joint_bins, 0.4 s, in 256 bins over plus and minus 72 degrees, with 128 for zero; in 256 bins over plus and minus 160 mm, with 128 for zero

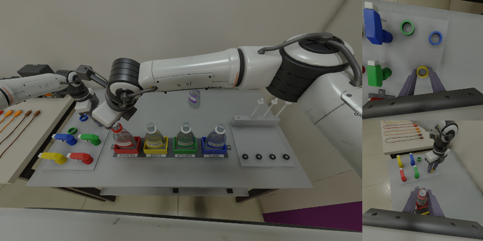R joints 94 -8 -97 85 -102 52 -149, 413 259 957, 21 53 -82, 93 -37 -1, 30. L joints 81 47 -108 54 -80 66 -66, 549 450 770, 0 0 -100, 95 32 0, 38. Torso joints 361. Base. Head 3 52. Camera 145 4 1323, 61 4 -79, 6 -100 0

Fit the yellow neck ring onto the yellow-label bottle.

130 129 130 129 131 130 127 60 132 130 128 133 127 131 131 68 128 128 128 128 128 128
